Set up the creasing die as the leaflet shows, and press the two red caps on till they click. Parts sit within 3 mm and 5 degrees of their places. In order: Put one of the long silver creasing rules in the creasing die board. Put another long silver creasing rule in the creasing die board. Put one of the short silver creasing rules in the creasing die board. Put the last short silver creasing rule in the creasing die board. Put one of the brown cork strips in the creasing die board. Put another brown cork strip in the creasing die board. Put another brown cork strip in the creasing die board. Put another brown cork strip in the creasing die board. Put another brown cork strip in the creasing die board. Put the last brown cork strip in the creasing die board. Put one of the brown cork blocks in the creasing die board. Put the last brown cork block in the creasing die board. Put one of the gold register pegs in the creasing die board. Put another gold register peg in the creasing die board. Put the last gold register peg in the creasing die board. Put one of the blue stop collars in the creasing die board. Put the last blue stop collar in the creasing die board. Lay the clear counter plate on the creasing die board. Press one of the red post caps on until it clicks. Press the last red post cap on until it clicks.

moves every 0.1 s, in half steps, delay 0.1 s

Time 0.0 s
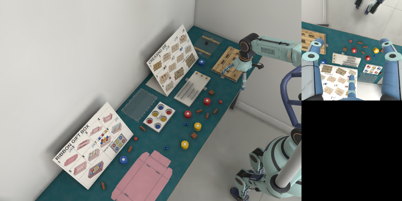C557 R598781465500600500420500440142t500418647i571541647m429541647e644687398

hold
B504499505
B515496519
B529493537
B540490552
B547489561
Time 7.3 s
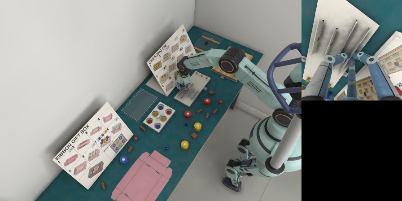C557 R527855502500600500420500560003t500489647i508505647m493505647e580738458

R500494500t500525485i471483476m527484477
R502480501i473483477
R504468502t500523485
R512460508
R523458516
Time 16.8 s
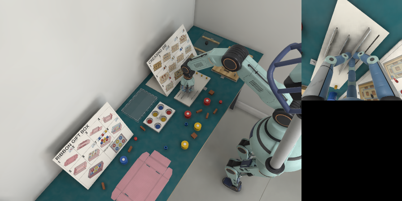C557 R533854497500600500420500559004t500490648i508506648m492506648e582732456

Rt500507496i493495495m507495495
Rt500517491i484490488m517489488
Rt500525485i477485480m526484479
R500498500t500525484i475484478m527483477
R500492500i474484478
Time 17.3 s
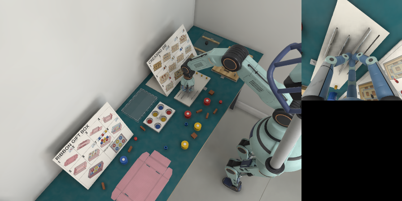C557 R533855497500600500420500559000t500492647i505504646m495504646e582732456

R500478500
R504464502i475484478
R514458507
R530460516
R556472531
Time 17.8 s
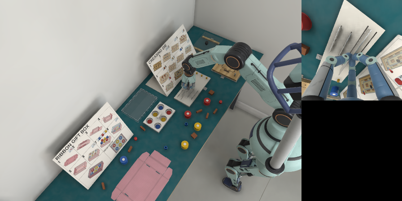C557 R536846499500600500420500559000t500492646i505504646m495504646e586726455

R581488544
R599496553
R607498558
R609500559
R611500560
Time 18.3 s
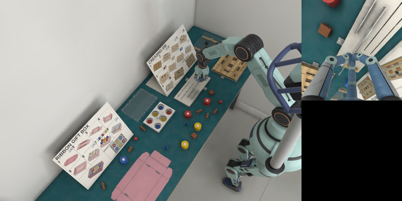C557 R563844513499600500420499559000t500492646i505504646m495504646e599720463

R609500559
R611500560
R611500560
R611500560
R611500560
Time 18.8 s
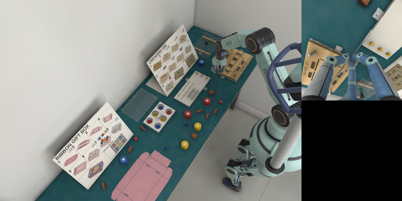C557 R592844529499600500420499559000t500492646i505504646m495504646e614720471

R609500559
R607500558
R609500559
R599504553
R585512544
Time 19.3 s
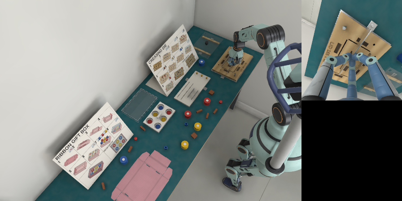C557 R622845545499600500420499559000t500492646i505504646m495504646e629724480

R555516529
R532518517
R512512506
R504506502
hold
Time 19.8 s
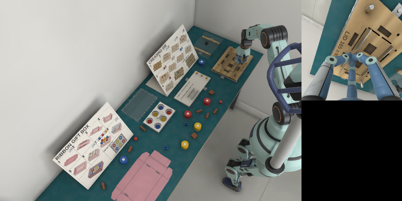C557 R630848549500600500420500559000t500492646i505504646m495504646e633728483

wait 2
R499502502
R499504502
R500506500
R500506500
R500508500498500499500
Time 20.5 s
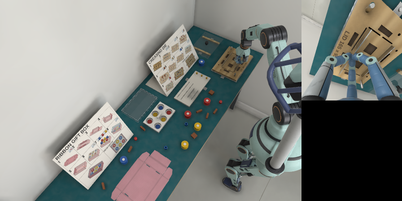C557 R630849549500600500420500559000t500492646i505504646m495504646e633729484

R500510500
R500512500
R500510500
R500510500
R499510502499504497500
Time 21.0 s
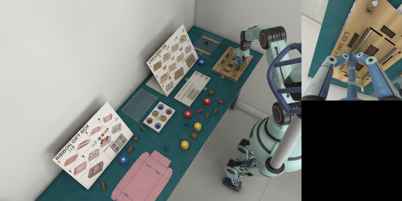C557 R630852549500600499420501559000t500492646i505504646m495504646e633731485

R499510502498506495500
R497510501497506496500
hold
R500502500
hold
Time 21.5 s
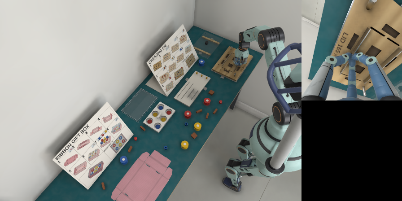C557 R630854549503600498422503562000t500492647i505504646m495504646e632733486

hold
hold
R500502500t500518489i480488484m521487484
Rt500506497i493495496m508495496
Rt500499500i501500500m499500500
Rt500497500i502501500m497501500
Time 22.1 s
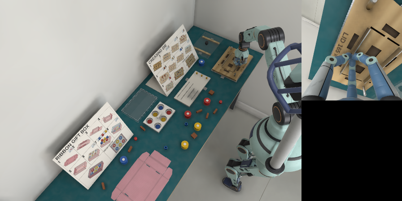C557 R630854549502600498422503562000t500491647i506505646m494505646e632733486

Rt500495500i504502500m496502500
Rt500493500i506503500m494503500
Rt500493499m493503500
Rt500494500i506502501m493502501
Ri505502501m494502501
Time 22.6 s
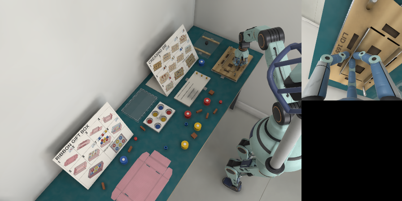C557 R630854549502600498422503562014t500483646i511507646m488508646e632733486

Rt500501500i505501501m495501501
Rt500502500
Ri504501501m496501501
hold
Ri503501502m498501502
R500500500
R500496500
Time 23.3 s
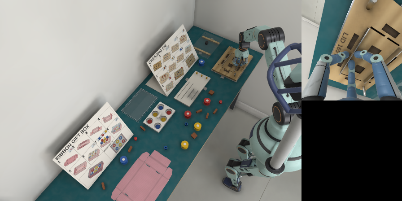C557 R630854549502600498422503562018t500484646i515508646m485508646e632733486

R498482499m499500501
R496466498t500498500i501501500m499501500
R485458490i500500499m500500499
R469460477i499500499m501500499
R442474459
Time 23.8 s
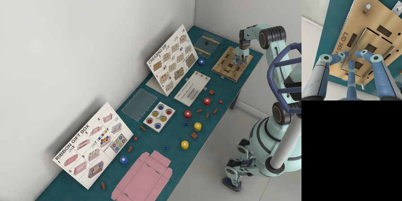C557 R628847548502600498422503562021t500482646i516509647m484509647e630727482

R419488442
R406496433500498500500
R402498429
R398500427
R398500427501500503500
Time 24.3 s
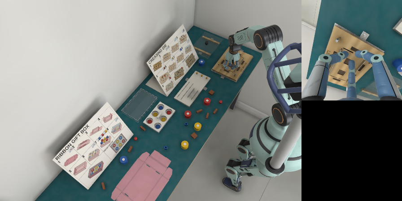C557 R605844531503600499421503562020t500482646i516509647m484509647e617719472

R398500427501498503500
R398500427
R398500427499498502500
R398500427
R398500427
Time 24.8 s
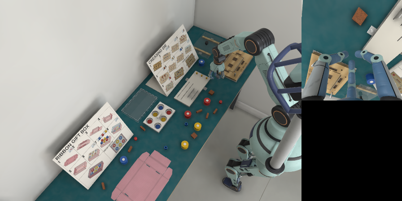C557 R577844511502600500421502561020t500482646i516509647m484509647e603716461

R400500428500500504500
R402500429500498504500
R409500432
R425502445
R444502460
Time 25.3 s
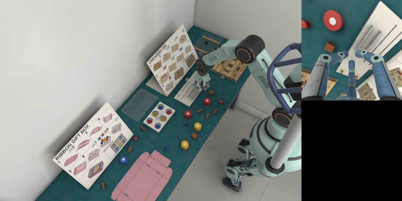C557 R551844492501600500420501560020t500482646i516509647m484509647e592717452

R471502478
R488500492
hold
hold
hold
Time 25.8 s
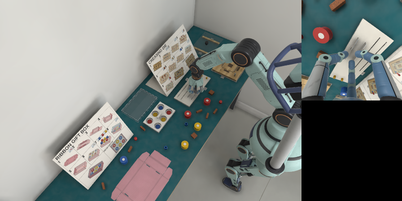C557 R545844488500600500420500560020t500482646i516509647m484509647e590718450

R500502500
R500508500
R499520502
R499534502
R500540500
R500538500t500504500i495498500m505497500
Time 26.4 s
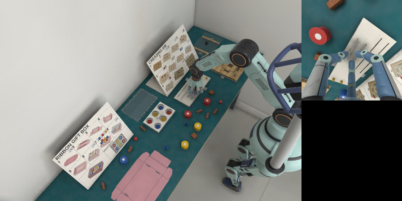C557 R545850488500600500420501560020t500482646i516509647m484509647e588722452

R500526500
R502512501t500504500i495497500
R500502500t500504501i495497500m505497500
Rt500504501i495497500m505497500
Rt500505500i495497500m505497500
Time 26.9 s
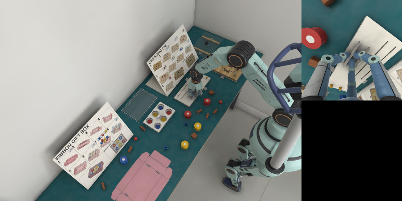C557 R545854488500600500420500560008t500487647i510506647m490506647e586724453

Rt500506499i495497499m505497499
Rt500506497i494496496m506496496
Rt500514492i484490488m517490488
Rt500521486i475485478m525485478
R500498500t500523485i474484477m527484477
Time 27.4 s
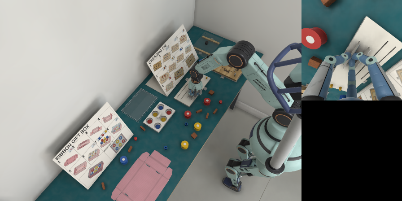C557 R545854488500600500420500560000t500491647i506504646m494504646e586724453

R500494500
R502480501
R503466504
R512458511500506500500
R525460522500512500500
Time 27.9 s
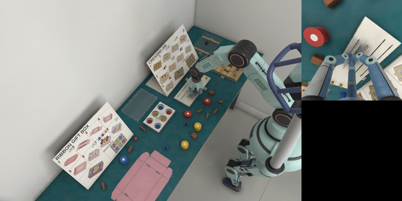C557 R546849489500600500420500560000t500492646i505504645m495504646e589720452

R545472544500522500500
R564488563500534500500
R579496577500542500500
R587498584500544500500
R591500585500546500500
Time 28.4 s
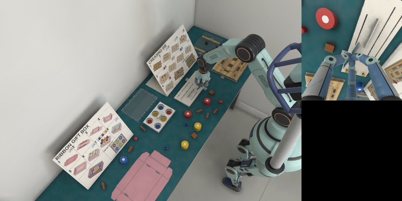C557 R561844504499600500441500580000t500492646i505504645m495504646e599717459

R591500585501546498500
R590500587501546498500
R590500587501546498500
R591500585501546498500
R591500585500544500500
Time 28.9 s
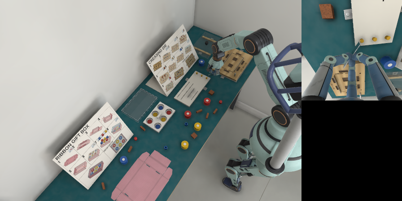C557 R586844527500600499480501598000t500492646i505504645m495504646e612721471

R591500585502546501500
R589500584503546499500
R589500584501546498500
R590500587501546498500
R589502584501544498500
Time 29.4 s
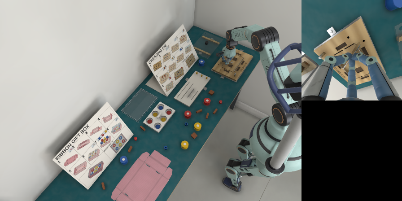C557 R610844551500600499523501597000t500492646i505504645m495504646e625731483

R589502584501544498500
R579506574502540501500
R566512564502534501500
R547516545503524499500
R526518525501514498500
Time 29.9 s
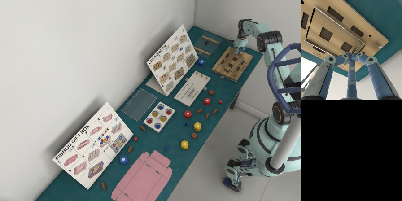C557 R631846571499600499557501582000t500492646i505504645m495504646e636748493

R511512510
R503506504
R499502502
hold
hold
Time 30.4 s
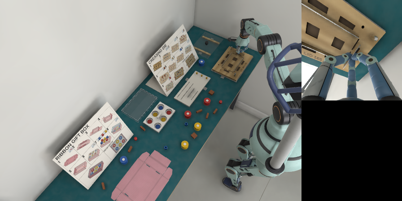C557 R634848573500600500560500580000t500492646i505504645m495504646e637751494

hold
R500502500502500501500
R500504500
R499506502
R497508501
R497508501
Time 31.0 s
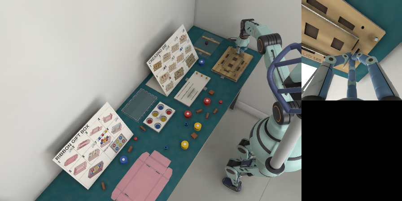C557 R634849573500600500560500580000t500492646i505504645m495504646e637751494

R500510500
R500510500
R500510500
R500510500
R502510501497504501500
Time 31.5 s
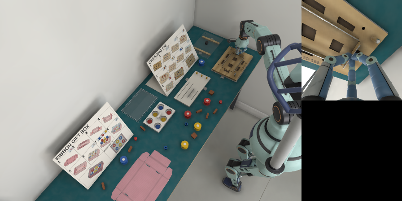C557 R633852573500600500560500580000t500492646i505504645m495504646e637753494

R502510501496506503500
R502510501496506503500
R500508500
R500504500499502502500
hold
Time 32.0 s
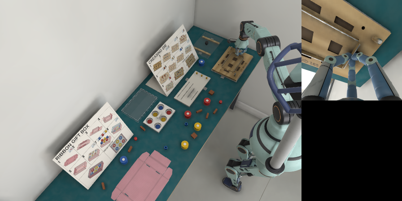C557 R634854573498600498563503578000t500492646i505504645m495504646e638756495

hold
Rt500517490i480488485m520488485
Rt500506497i493496496m507495496
Rt500499500i501500500m499500500
Rt500497500i503501500m497501500
Rt500495500i504502500m496502500
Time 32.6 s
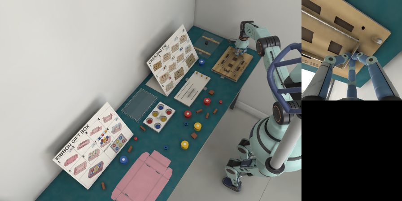C557 R634854573498600498563503578001t500490647i507505646m494505646e638756495

Rt500494500i505503500m494503500
Rt500493500i505503500m493503500
Ri504502501m493503501
Rt500496500m496502501
Rt500500501i502501501m498501501
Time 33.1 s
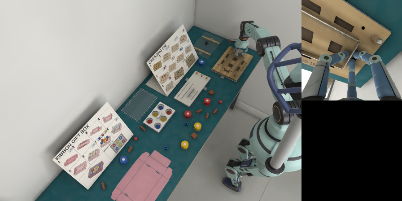C557 R634854573498600498563503578016t500482646i512507646m487508646e638756495

Rt500502500i502501501
Rt500503500i503501501
Rt500503499i498499499m502498499
Rt500501500i502500500m500500501
R500500500
R500494500i502501501m499501501
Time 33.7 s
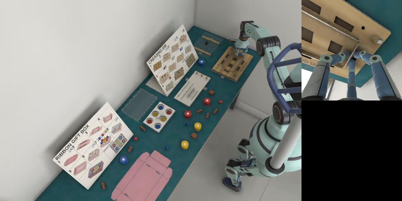C557 R634854573498600498563503578014t500484646i513507646m487507646e638756495

R498478499
R495462497500498500500t500498500i502501500m498501500
R483456485500490500500
R466462469500482500500i501501500
R440476451500472500500
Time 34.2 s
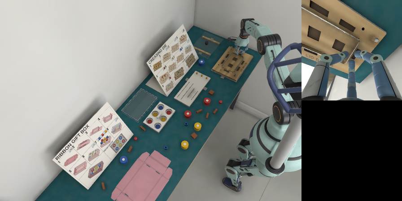C557 R631847571498600498559503581019t500482647i515508646m485509647e635746492

R420490434500462500500
R405496422501454498500
R403498418499454497500
R400500414498452499500
R402500415500452500500
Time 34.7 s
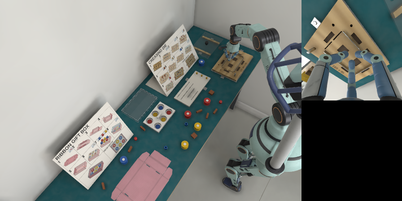C557 R608844552500600498525502597020t500482647i516509647m485509647e621730482

R402500415500452500500
R403500418500452500500
R403500418499452502500
R401498417499452502500
R404500416500452500500
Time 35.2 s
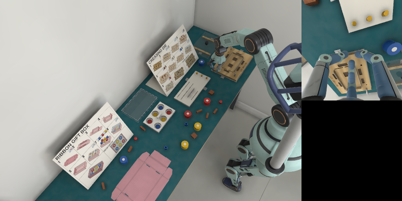C557 R581844529500600499479501598020t500482647i516509647m485509647e607722470

R401500417500452500500
R400500414499452502500
R403500418499454502500
R406500420500454500500
R408500421500456500500
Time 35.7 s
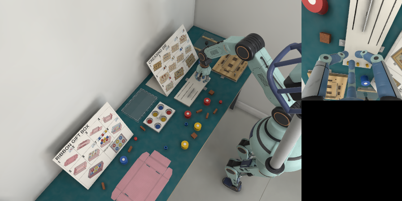C557 R555844506501600500438500579020t500482647i516509647m485509647e593721458

R425500436499464502500
R443502453499472502500
R469502473499484502500
R488500489499494502500
R496500498
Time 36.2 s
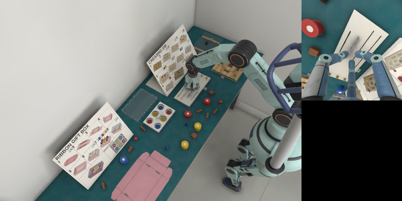C557 R539845493500600500420500560020t500482647i516509647m485509647e587722452

hold
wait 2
R500502500
R500506500
R500520500
R500534500
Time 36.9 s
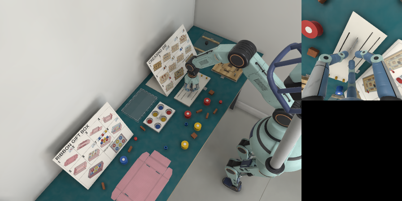C557 R539845493500600500420500560020t500482647i516509647m485509647e587723453

R500542500
R500538500t500505500i496497500m505497500
R500526500
R500512500t500505500i495497500
Rt500505500i495497500m505497500
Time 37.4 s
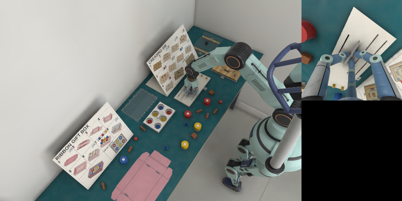C557 R539854493500600500420500560012t500486647i513507647m488507647e584728455

Rt500505500i495498500m505497500
Rt500505500i495497500m505497500
Rt500500499i497498500m505497500
Rt500509495i489493493m511493492
Rt500517490i480488484m521487483
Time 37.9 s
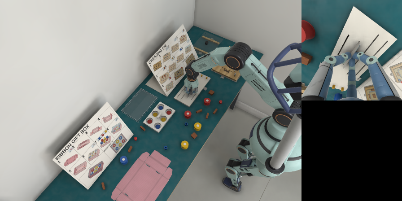C557 R539854493500600500420500560003t500489647i508505648m493505648e584728455

Rt500524485i473484476m527484475
R500498500t500522486m526485477
R500492500t500522486
R502478501
R504466502500502500500
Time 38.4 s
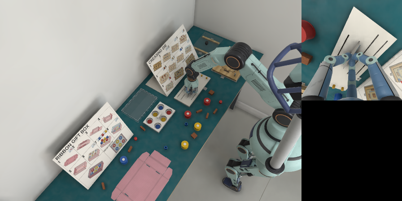C557 R539853493500600500420500560000t500491646i506503645m495504646e585726454

R516458508500508500500
R530460520500518500500
R555472537500536500500m525484478
R578488554498550499500
R593496564500560500500
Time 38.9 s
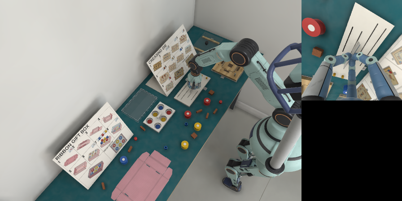C557 R548844499499600500434500575000t500491646i506503645m495503646e593720456

R604500569500566500500
R605500570500568500500
R605500572501568498500
R603500571501566498500
R605500570501568498500
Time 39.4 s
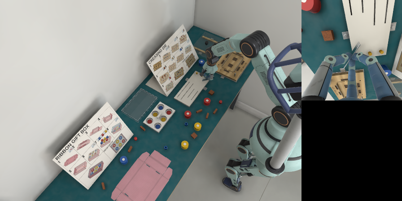C557 R576844518499600500490500599000t500491646i506503645m495503646e607719466

R605500570500568500500
R602502569500564500500
R595506565501560498500
R581510553501552498500
R556516536501536498500
